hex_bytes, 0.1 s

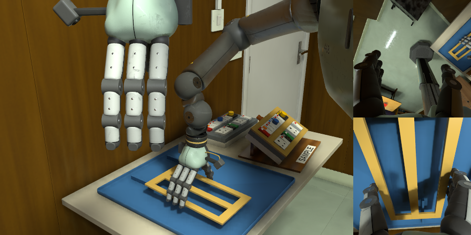R 37 559 892, -5 100 2, -64 -2 -77, 126, tips 0 -83 140, 23 83 141, 0 83 142, -23 83 141. L -37 141 402, 0 100 0, 12 0 99, 126, tips 0 76 145, 23 -74 147, 0 -74 147, -23 -74 147. Base. Camera 598, -1 35 94, 100 2 0

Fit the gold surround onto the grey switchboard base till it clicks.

77474D7918097FF8960008008008008008008008008008008008008007FD7FB800800800800000800800800800800800800800800800800800800800800
